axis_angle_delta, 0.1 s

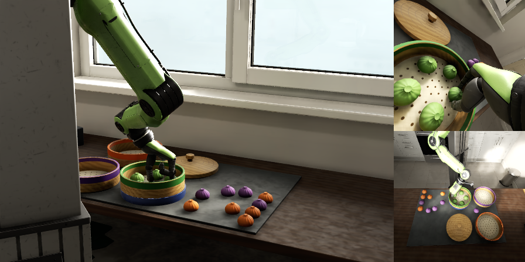R 200 -433 60, -20 10 -97, -8 -99 -8, 21, tips 15 22 124, 15 71 125, 6 44 66, -10 41 59. Camera -1253 105 668, 88 -39 -28, -41 -91 1

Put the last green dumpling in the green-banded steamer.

position: 0.0 0.0 0.0; rotation: -0.98 0.17 0.09 0.1; gripper: 2.6; thumb: 0.0 -0.3 0.0; index: 0.0 0.4 0.0; middle: 0.0 0.0 0.0; ring: 0.0 0.0 0.0
